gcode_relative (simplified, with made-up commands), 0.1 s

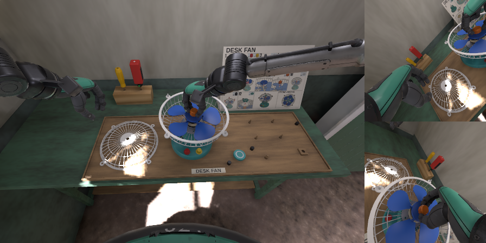R 468 -39 1031, 0 -1 -100, 75 66 -1, 21, tips 15 28 124, 24 63 125, 7 65 126, -10 40 62, -21 40 56. L 410 254 1090, 0 0 -100, -98 22 0, 23, tips 15 -28 124, 24 -66 125, 7 -65 126, -10 -40 66, -21 -39 60. Base. Head 0 49. Camera 88 1 1427, 64 0 -77, 0 -100 0

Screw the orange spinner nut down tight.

T1 G91 G1 X0.6 Y-0.3 Z0.7 A0.0 B-0.2 C-10.0 S5.9
T1 M100 (ring) 0.1 0.0 -1.2
T1 M100 (little) -0.6 -0.1 -1.2
T2 G91 G1 X0.0 Y0.0 Z0.0 A0.0 B0.0 C0.0 S22.4
